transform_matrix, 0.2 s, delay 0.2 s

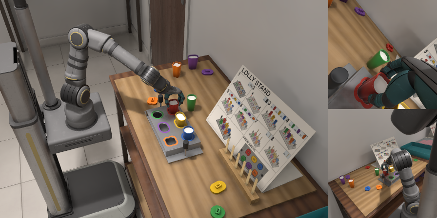R 458 -161 96, 1 -3 -100, 100 2 1, 34, tips 13 15 104, 20 62 105, 5 60 105. Base. Camera 49 -1163 1046, 25 70 -67, 94 -34 0
matrix: -0.020 1.000 0.007 0.458 0.999 0.020 -0.027 -0.161 -0.027 0.006 -1.000 0.096; gripper: 0.034; thumb: 0.013 0.015 0.104; index: 0.020 0.062 0.105; middle: 0.005 0.060 0.105
base: 0.000 0.000 0.000

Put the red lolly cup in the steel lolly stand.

matrix: -0.020 1.000 0.007 0.458 0.999 0.020 -0.027 -0.161 -0.027 0.007 -1.000 0.085; gripper: 0.019; thumb: 0.014 0.031 0.101; index: 0.019 0.054 0.103; middle: 0.005 0.053 0.103
